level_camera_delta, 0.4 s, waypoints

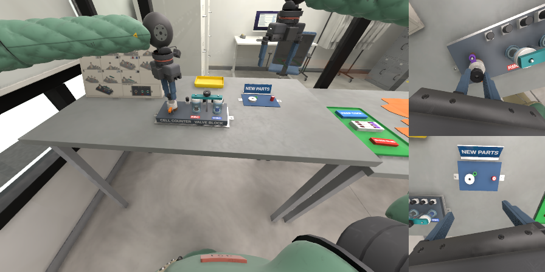R 280 164 595, 0 100 0, 99 0 17, 110. L -140 265 519, 0 100 0, 79 0 -61, 28. Camera 1228, 0 69 72, 100 0 0

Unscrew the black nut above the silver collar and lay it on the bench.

R500500500500500500500 L500500500500470500492
